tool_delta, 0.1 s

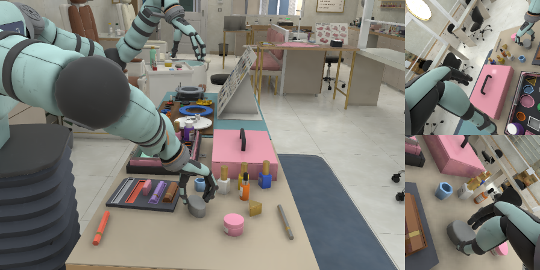R -7 432 730, 0 100 0, 93 0 37, 36, tips 13 14 105, 18 63 106, 4 62 105. L -46 157 1100, 0 100 0, -84 0 54, 81, tips 13 10 103, 18 -89 104, 3 -90 105. Base. Camera 466, 1 35 94, 100 -2 0

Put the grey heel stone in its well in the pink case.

R500500507500500500483t500503500i500499500m500499500 L500500500 B500500500
